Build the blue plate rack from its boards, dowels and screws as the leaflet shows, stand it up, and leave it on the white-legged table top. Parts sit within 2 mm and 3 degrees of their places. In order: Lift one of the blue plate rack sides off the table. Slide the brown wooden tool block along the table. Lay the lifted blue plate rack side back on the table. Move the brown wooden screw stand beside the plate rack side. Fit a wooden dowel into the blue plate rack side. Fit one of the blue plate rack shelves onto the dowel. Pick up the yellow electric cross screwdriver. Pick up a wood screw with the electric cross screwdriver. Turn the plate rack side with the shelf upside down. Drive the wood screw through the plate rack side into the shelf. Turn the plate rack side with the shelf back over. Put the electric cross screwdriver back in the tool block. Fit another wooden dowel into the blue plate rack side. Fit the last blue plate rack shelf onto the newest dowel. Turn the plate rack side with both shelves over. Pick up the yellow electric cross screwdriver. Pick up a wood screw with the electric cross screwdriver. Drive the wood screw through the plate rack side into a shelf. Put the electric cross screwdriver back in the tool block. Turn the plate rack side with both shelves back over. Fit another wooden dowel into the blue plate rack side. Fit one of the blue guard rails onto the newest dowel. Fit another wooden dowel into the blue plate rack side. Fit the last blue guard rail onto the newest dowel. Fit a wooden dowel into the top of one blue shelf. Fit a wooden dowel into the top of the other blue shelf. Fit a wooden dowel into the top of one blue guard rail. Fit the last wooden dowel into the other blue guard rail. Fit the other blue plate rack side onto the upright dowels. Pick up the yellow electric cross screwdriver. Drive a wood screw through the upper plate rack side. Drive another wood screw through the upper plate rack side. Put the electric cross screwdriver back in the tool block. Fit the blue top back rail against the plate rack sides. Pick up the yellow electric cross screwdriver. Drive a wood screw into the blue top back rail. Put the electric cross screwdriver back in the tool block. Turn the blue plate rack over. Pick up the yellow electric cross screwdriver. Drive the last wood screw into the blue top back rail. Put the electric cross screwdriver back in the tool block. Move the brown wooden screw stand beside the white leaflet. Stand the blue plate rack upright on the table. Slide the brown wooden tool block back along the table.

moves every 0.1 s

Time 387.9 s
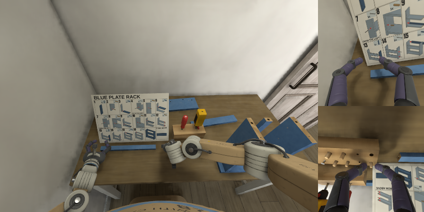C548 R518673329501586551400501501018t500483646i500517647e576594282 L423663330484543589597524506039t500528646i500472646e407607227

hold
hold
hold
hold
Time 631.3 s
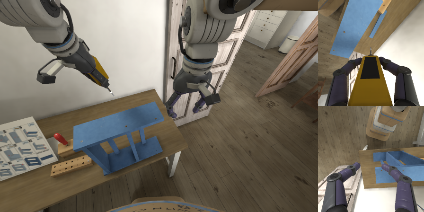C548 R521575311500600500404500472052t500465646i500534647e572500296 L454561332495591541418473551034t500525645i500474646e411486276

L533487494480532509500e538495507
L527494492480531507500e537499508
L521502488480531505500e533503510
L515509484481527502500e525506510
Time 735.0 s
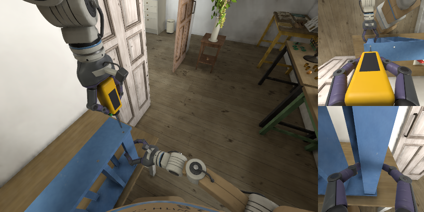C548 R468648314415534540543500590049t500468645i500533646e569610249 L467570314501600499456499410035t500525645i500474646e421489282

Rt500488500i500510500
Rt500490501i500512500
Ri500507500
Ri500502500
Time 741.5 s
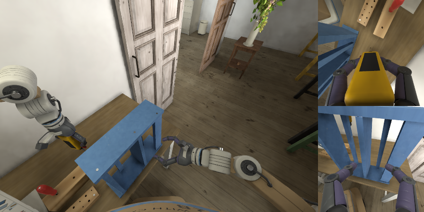C548 R504636309418543538542500591069t500457646i500543646e601605242 L413629309499600498403500523034t500525645i500474646e378536279

L465537467501523500500e474529466
L469529468500520500500e479521468
L474520473501516500500e484514471
L479515477501513500500
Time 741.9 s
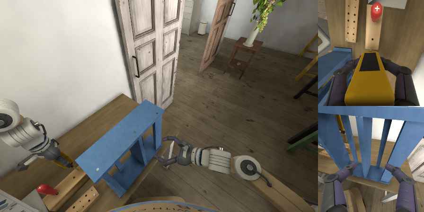C548 R504637310418543538542500591069t500457646i500543646e601605242 L399644297499600498414500551034t500525645i500474646e368546265

L484510481500510501500
L490505487500507501500
L496501493
L499499496500501500500
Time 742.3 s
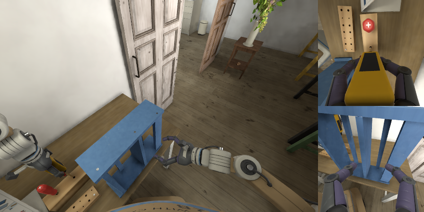C548 R504636310418543538543500591069t500457646i500543646e601605243 L393648291498600499420499560034t500525645i500474646e365547259

hold
hold
L503499502
L505500505
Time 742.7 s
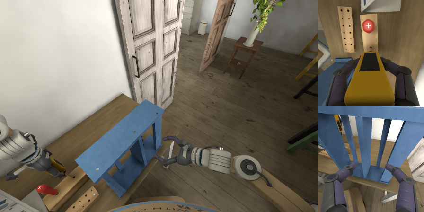C548 R504636310418543538543500591069t500457646i500543646e601605243 L393648292498600499420500560034t500525645i500474646e366547259

L505501505
L504502503
L503502501
L501502500
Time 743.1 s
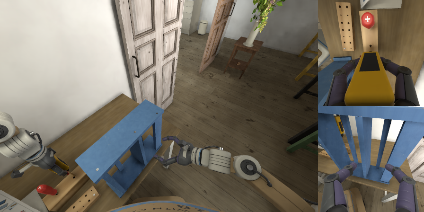C548 R504636310418543538543500591069t500457646i500543646e601605242 L395650294498600499420500560034t500525645i500474646e367548262

L501503499
L501503498
L501503498
hold
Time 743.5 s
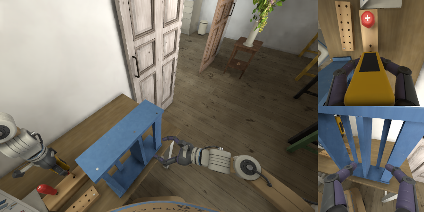C548 R504637310418543538543500591069t500457646i500543646e600605243 L394651294498600499420499560034t500525645i500474646e367549262

hold
hold
hold
L500502498
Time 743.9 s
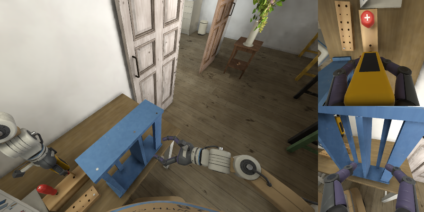C548 R504637310418543538543500591069t500457646i500543646e600605243 L395651294498600499420499560034t500525645i500474646e367549262

L500498498
L500494497
L501490498
L502487499
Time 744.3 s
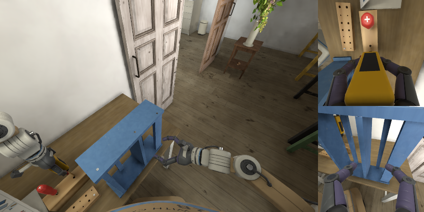C548 R504636310418543538543500591069t500457646i500543646e601605242 L395649293498600499420499560034t500525645i500474646e367548261

L502490499
hold
hold
hold
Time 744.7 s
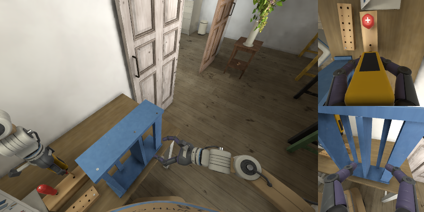C548 R504636310418543538543500591069t500457646i500543646e601605243 L395647294498600499420499560034t500525645i500474646e366547261

L500500496
L498501494
L498502493501500500500
L499502495
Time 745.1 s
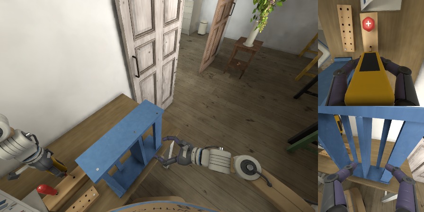C548 R504636310418543538543500591069t500457646i500543646e601605242 L394649292499600499420499560034t500525645i500474646e366548260

L500503497
L500503498
L501503499
L502502499
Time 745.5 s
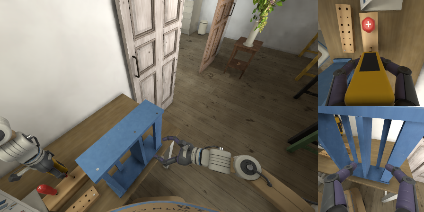C548 R504636310418543538543500591069t500457646i500543646e601605243 L394651291499600499420499560034t500525645i500474646e366549259

L501500499
hold
hold
hold
L501501499
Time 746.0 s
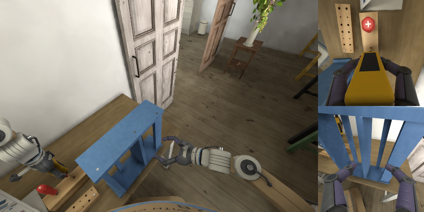C548 R504636310418543538543500591069t500457646i500543646e601605243 L394652291499600500420499560034t500525645i500474646e366549260

L501505499
L501507499
L501509498
L501513498
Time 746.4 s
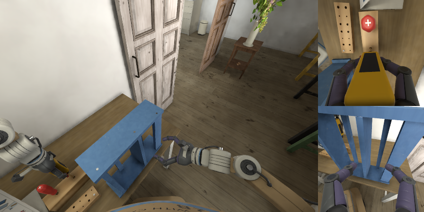C548 R504637310418543538543500591069t500457646i500543646e600605243 L393654292498600499420499560035t500525645i500474646e366550261

L500513499
L501504499
hold
hold
